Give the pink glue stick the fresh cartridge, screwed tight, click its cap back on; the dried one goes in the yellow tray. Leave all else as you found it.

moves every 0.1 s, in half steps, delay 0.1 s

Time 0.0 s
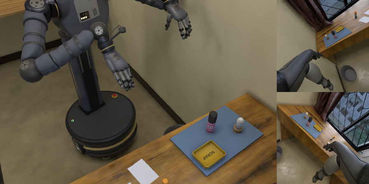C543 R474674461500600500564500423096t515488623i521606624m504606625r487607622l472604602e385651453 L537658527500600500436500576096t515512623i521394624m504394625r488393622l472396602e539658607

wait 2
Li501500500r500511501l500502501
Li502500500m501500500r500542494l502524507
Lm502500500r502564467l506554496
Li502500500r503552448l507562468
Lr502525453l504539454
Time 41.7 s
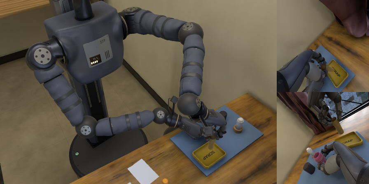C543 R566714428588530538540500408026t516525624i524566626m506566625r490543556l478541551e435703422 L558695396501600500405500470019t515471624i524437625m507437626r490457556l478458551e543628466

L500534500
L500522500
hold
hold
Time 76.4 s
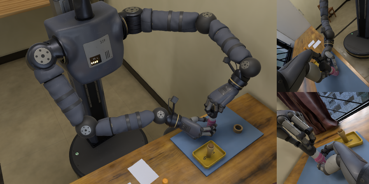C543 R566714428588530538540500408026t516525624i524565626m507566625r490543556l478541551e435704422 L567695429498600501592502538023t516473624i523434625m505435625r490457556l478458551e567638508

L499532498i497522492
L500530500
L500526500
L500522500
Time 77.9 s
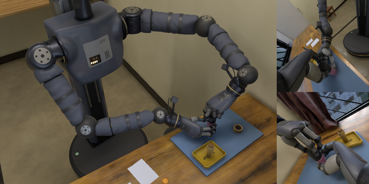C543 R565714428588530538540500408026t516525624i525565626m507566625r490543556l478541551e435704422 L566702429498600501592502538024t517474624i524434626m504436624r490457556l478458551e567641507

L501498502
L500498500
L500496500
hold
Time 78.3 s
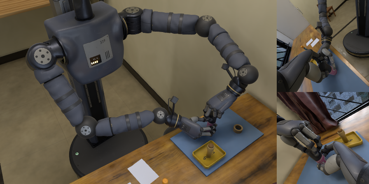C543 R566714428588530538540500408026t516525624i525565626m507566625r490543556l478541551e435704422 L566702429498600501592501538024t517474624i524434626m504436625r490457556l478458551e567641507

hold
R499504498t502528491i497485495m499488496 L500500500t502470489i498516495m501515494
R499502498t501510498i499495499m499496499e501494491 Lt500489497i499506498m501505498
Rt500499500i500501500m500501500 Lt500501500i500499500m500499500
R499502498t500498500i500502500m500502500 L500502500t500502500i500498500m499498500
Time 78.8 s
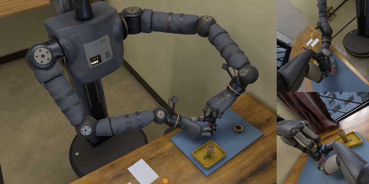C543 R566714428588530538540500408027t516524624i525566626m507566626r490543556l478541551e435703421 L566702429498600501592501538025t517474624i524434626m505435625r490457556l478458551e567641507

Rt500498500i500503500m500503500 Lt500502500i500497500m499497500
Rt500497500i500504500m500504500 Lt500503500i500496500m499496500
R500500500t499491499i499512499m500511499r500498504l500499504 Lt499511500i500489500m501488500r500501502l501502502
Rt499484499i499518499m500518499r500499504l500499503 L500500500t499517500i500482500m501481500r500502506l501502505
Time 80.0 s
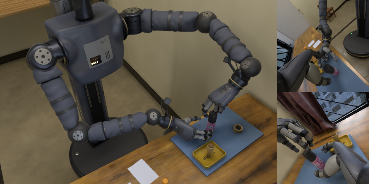C543 R556712424587531538539501408071t515504624i524589626m507589626r490541565l478540558e426704415 L567691429498600501592501538070t515496624i524411626m506411625r490459563l479461558e567636508

R443438476e453476450 L524418512
R453442481l500499501e465476456 L527430513
R468454485e475480467 L521448509r500501501
R481468491e485486480 L513466505
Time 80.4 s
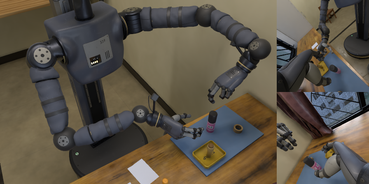C543 R544700419588531537539500408071t515504624i524589626m507589626r490541566l479539559e416700404 L572674431498600501592501538070t515496624i524411626m506411625r490459565l478461560e567629508

R491484495e494492490 L507484501
hold
L500500500
R500500500
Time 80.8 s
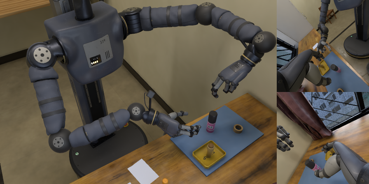C543 R541696418587531538539500408071t515504624i524589626m507589626r490541566l478539560e414698401 L574669432498600501592501538070t515496624i524411626m506411625r490460566l478461560e566627507

hold
hold
hold
hold
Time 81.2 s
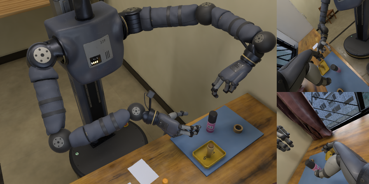C543 R541696418587530538539500408071t515504624i524589626m507589626r490541566l478539560e414698401 L574669432498600501592501538070t515496624i524411626m506411625r490460566l478461560e566627508

hold
hold
hold
hold
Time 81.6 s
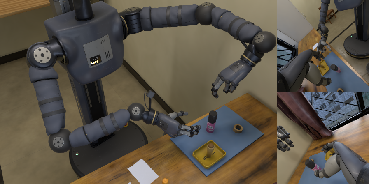C543 R541696418587530538539500408071t515504624i524589626m507589626r490541566l478539560e414698401 L574669432498600501592501538070t515496624i524411626m506411625r490460566l478461560e566627508

done
